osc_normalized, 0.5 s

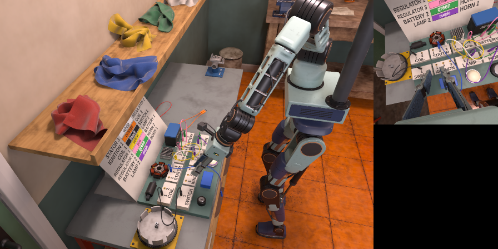R 400 460 929, 48 4 -88, 1 -100 -4, 28. Base. Camera 244 1104 1721, 21 -72 -66, -97 -25 -3

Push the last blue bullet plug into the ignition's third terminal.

[-0.652, 0.254, -0.352, 0.016, 0.062, 0.004, 0.56, 0.000, 0.000, 0.000]
